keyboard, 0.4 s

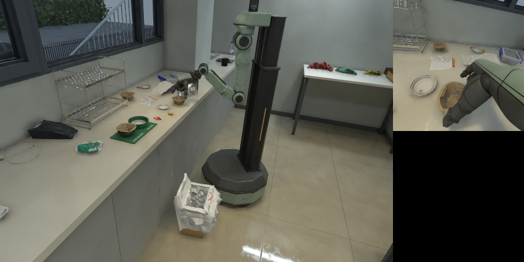R -101 646 1805, -30 90 -32, -73 0 68, 82, tips 19 -13 148, 20 125 148, 8 52 89, -14 49 80. Base. Camera 1534, 2 47 88, 100 -4 0

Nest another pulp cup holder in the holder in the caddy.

> d1 f25
